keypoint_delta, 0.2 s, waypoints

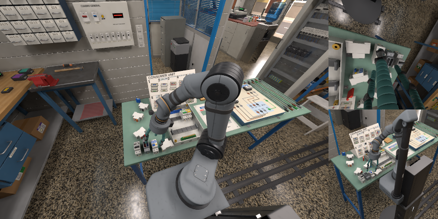R -63 624 323, -24 97 -6, -23 -12 -97, 77. Base. Camera 734, 0 73 68, 100 0 0

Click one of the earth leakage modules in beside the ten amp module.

R495504498498502496498498496 B500500500
